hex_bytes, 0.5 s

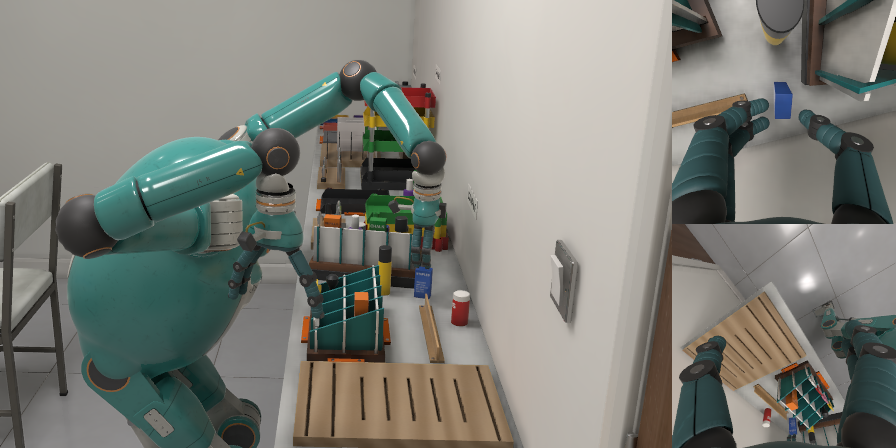R -82 539 1190, 0 100 0, -87 0 50, 126, tips 0 -75 145, 12 74 146, -12 74 146. L 211 674 1726, 3 99 10, 28 -11 95, 33, tips 0 25 146, 12 -25 147, -12 -24 147. Base. Camera 754, 1 33 94, 100 -2 0

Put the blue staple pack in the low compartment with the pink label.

8008008008008008000008008008008008008008008008008087E4918800800800BDE800800800800800800800800800800800800
